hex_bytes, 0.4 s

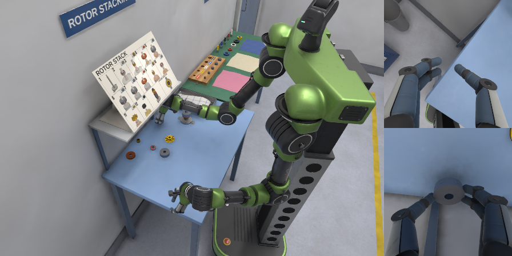R -183 1104 1209, -34 94 4, -13 0 -99, 48, tips 0 -32 144, 12 35 146, -12 33 146. L -55 1046 577, -47 88 4, -13 -12 98, 24, tips 0 21 146, 12 -20 147, -12 -20 146. Base. Camera 1153, 2 70 71, 100 -2 0

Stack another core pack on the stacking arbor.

9A08B27617F1807824BC1800800800800800800800800800800800800800800800CF1800800800800800800800800800800800800
